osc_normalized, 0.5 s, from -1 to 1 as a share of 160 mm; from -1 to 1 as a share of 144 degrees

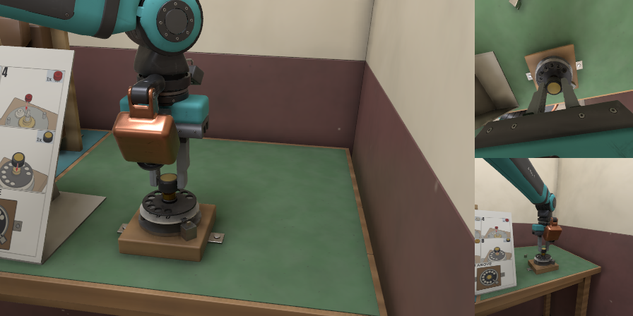R 279 -381 900, 0 0 -100, -18 -98 0, 29. Camera -291 -452 1189, 91 -4 -41, -4 -100 2

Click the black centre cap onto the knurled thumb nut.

[-0.001, 0.004, -0.094, 0.000, 0.000, 0.000, 0.61]
